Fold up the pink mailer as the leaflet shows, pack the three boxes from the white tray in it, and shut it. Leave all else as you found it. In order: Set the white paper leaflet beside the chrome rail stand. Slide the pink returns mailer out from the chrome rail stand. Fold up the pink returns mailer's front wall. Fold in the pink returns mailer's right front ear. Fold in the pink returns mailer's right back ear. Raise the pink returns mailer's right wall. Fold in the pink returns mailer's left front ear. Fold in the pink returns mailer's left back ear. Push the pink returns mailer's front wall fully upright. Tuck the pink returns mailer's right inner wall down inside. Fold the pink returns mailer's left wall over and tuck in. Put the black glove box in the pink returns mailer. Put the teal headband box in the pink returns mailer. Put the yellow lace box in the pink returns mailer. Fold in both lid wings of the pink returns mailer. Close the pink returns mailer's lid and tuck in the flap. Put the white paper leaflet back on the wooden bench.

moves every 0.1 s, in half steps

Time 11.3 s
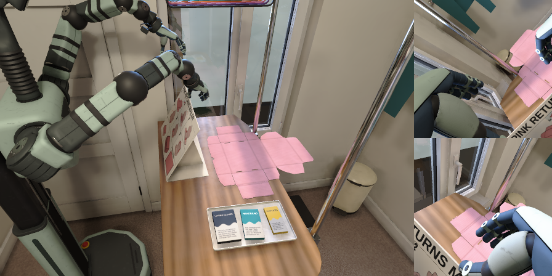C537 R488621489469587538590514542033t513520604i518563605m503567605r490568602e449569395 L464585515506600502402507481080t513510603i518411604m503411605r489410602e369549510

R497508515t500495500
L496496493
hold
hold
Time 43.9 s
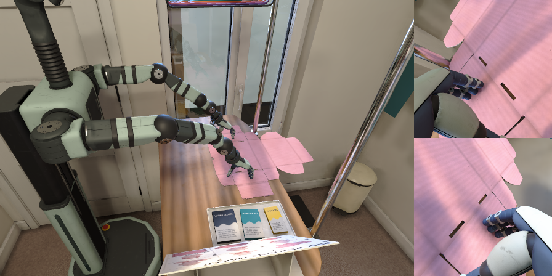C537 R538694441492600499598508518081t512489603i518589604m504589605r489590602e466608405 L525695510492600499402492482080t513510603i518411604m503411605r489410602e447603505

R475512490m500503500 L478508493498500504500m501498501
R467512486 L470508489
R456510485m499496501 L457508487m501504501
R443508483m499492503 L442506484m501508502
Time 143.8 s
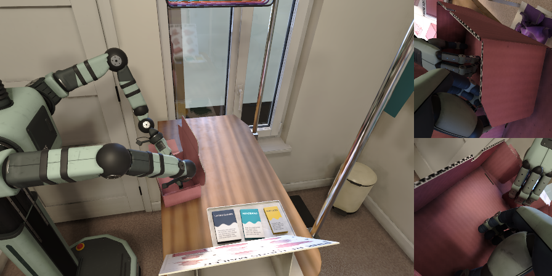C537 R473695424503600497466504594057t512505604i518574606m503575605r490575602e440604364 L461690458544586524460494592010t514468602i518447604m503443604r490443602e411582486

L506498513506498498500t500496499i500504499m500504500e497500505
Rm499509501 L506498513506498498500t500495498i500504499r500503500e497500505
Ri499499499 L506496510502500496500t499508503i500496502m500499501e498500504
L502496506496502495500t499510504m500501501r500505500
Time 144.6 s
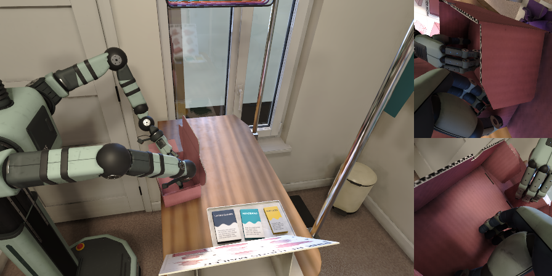C537 R473695424503600497466504594057t512505604i517573605m504575605r490575602e440604364 L462689461549584524461496592015t513474604i518445605m503449605r490453602e409583490

L498496501493506495500m500505500
L497496500493506495500m500505500
Rm498508502 Lm500506500
Ri501501500 Lt500495499i500503499m500501499r500497500
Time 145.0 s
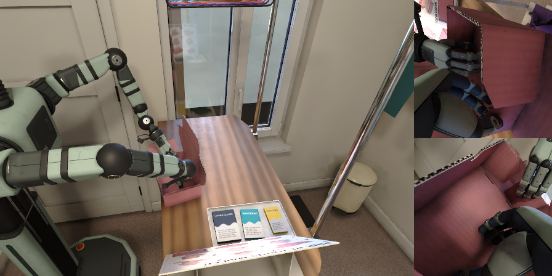C537 R473695424503600497466504594057t512505604i517573605m504575605r490575602e440604364 L462688461552583517465502594012t513475604i518445605m503456606r490458603e408584493

Lt501489497i500506498m500501498r500498500
Lt501484496i500509498m500502498
Lt501488496
Ri501502500 Lt501492497m500504498r500503498
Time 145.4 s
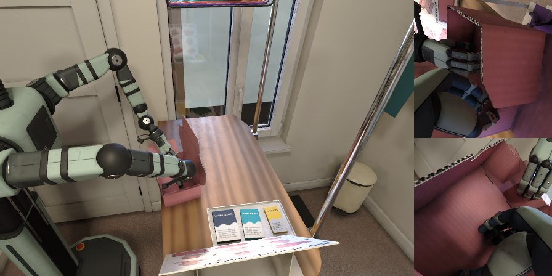C537 R473695424503600497466504594057t512505604i517573605m504575605r490575602e440604364 L462688461552583517465502594000t513467603i518453603m503455605r490455603e408584492

Rm497507502 Li500503499m501506497r500505498
Lm501507497
Lt500493498r501504498
Lt500492498e511498480
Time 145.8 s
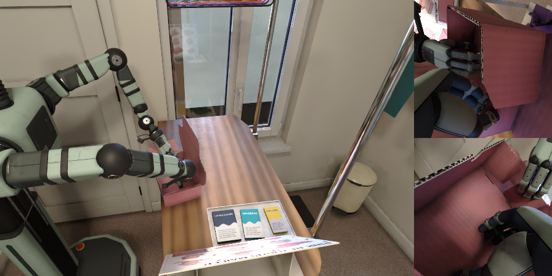C537 R473695424503600497466504594057t512505604i518574605m503575605r490575602e440604364 L462688461552583517466502594000t513468603i518455603m504456605r489456602e408584492

Le520494459
Lt501491497r500503499e522496455
Rm498507503
L498502501t501491497i500501500
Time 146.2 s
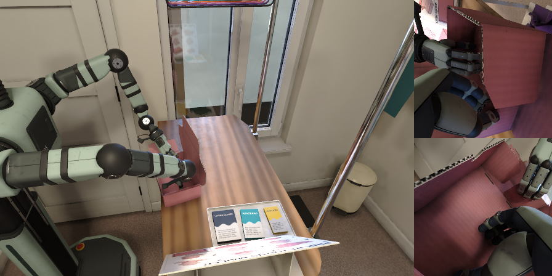C537 R473695424503600497466504594057t512505604i518575605m503575605r490575602e440604364 L462688461552583517466502594000t513467603i518455603m504456605r489456602e411583485

hold
Ri499500500 Lr501504498
Ri499499500
Rm498508502 L500500500498500501500
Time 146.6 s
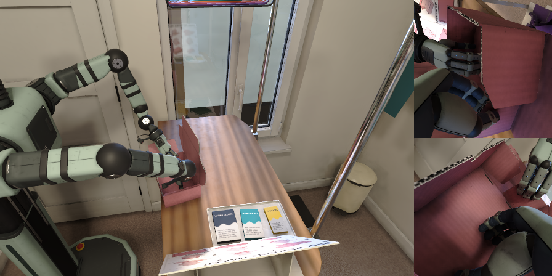C537 R473695424503600497465504594057t512505604i518575605m503574606r490575602e440604364 L462688461552583517466502594000t513467603i518455603m504456605r489456602e411583485

L500500500498498504500t500496499m500503499r500502499
L502498499498496510500t500501500i500499500m500499500r499500500
L503496497498496513500r500499500
L505498496498496513500t500499500i500500501m500501500r500501500
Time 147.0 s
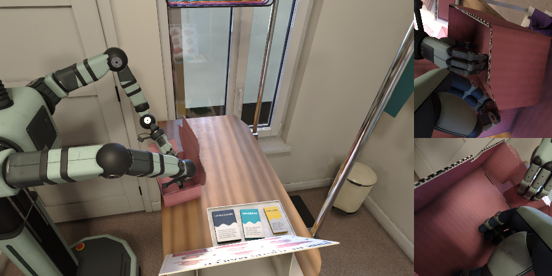C537 R473695424503600497465504594057t512505604i517574605m503574606r490575602e440604364 L462688461547587517464501593002t513469604i518454603m504455605r489455603e411581484

L511498482496498514500t500499500i500499500m500501500r501500500
L519498467493500519500t500500499i500499500m500499500r500499500
Rm498508501 L523498459493500522500t500504500i500495500m500495500r500495500
L523498459491500521500i500494501m500494500
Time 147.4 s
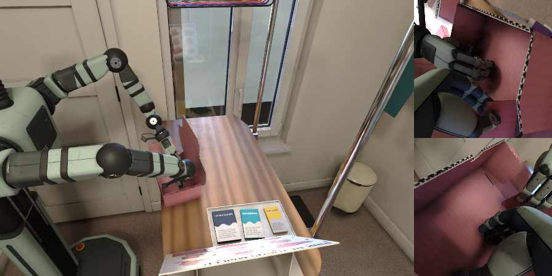C537 R473695424503600497465504594057t512505604i517574605m503574605r490575602e440604364 L465687453533593513463500593007t513472604i518451604m504453605r489453602e413580479

Rm498509501 L507498486493500514500t500503500m500495500r500495500
L486500523498500507500t500502500m500496500
L471500540t500504500i500495501m500494500r500493500
L469500540t500507501i500491501m500491500r500490500
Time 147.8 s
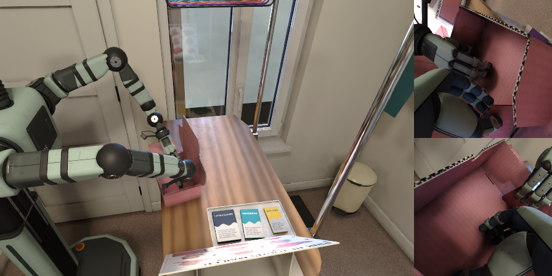C537 R473695424503600497466504594058t512505604i517575605m503575605r490575602e440604364 L462687457529595511463500593016t513475604i518446605m504447605r489447602e412580481

Ri500498500m499507502 L469502532t500510501i500488501m500489500r500490500
L469502519t500505500i500494500m499495500r500495500
L457500500497500503500t500502500
L446500480497500505500
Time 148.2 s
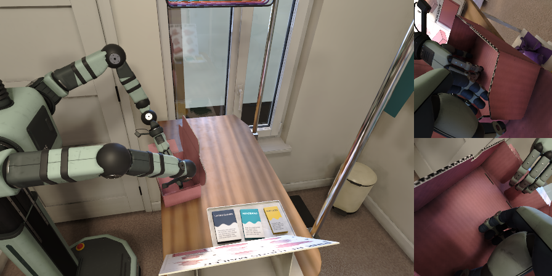C537 R473695424503600497466504594057t512505604i518574605m503574605r490575602e440604364 L454687460528596510463501593030t512482604i518438605m503440605r489440603e410578484

L465500462497500508500
Ri500499501 L501500446498500510500i500501500
L519500439498500507500i500502500
L516500442
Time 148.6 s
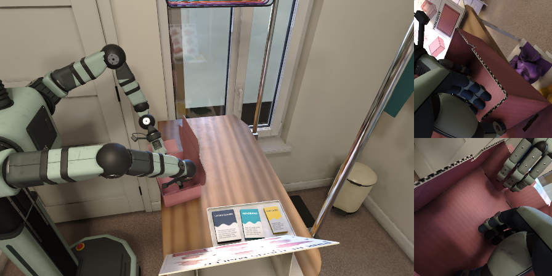C537 R473695424503600497466504594057t512505604i518575606m503575605r490575602e440604364 L453687448523597508462501593030t512482605i518439605m503440605r489440603e412577479

Rm498508502 L508500454
Ri500498500 L502500466i500499500m500499500r500499500
L496490498502500496500t500504500i500496500m500495500r500495500
L490474538504500489500t501501500i500499500m500499500r500499500
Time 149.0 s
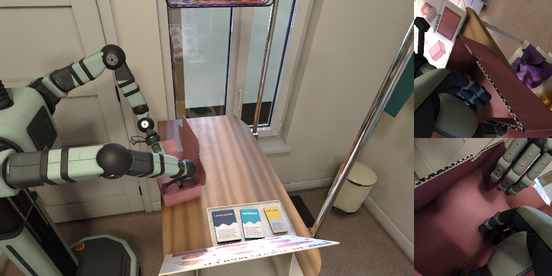C537 R473695424503600497466504594057t512505604i518575606m503575605r490575602e440604364 L453686445525596510462500593033t512484605i518438605m503438605r489437603e413576475

L485456553505500485500t501504499i500497500m500497500r500496500
L480444544505500485500t500506500i500495500m500495500r500495500
L478444532507500486500t500509500i500491500m500491500r500491500
L474452528505500488500t499500500i500499500m500498500r500499500
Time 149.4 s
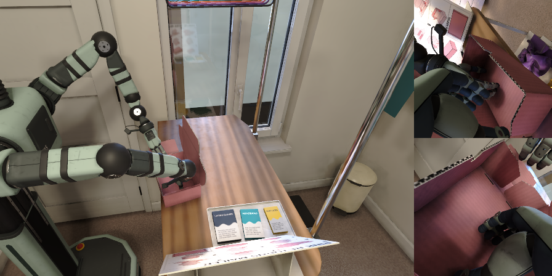C537 R473695424503600497466504594057t512505604i518574606m503574605r490575602e440604364 L449674453535593514463500593046t513490605i518432605m503431605r489431603e405566480

L458472537503496485500t500501500i500499500m500499500r500499499
L436496548500488482500t500503500i500497500m500497500r500497499
L413516559499484480500t500508500i500492500m500493500r500492500
L397528565497484479500t500510500i500489500m500490500r500489500
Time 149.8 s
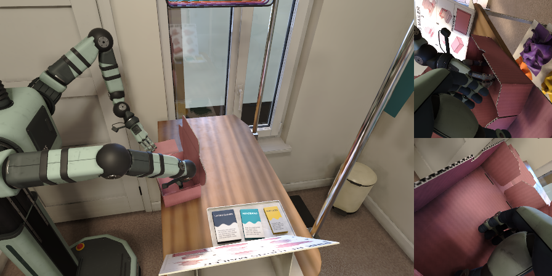C537 R473695424503600497466504594057t512505604i518574606m503575605r490575602e440604364 L433674464546587517455506589054t512494605i518427605m503427605r489427602e397566494

L405536564497484479500t500510500i500490500m500490500r500490500
L422540559499484480500
Ri500498499 L447548551500488482500
L470558542503492485500
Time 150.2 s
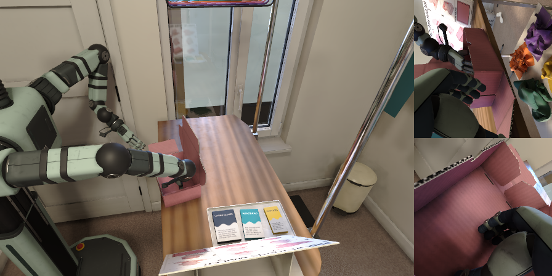C537 R473695424503600497466504594056t512505604i518572605m503574605r490575602e440604364 L418683476556580521448514584070t512502605i518419605m503419605r489419602e381588519

L486572536502494487500
Ri500502500 L491586532502496487500
L492596528502496487500
L494598521501494489500
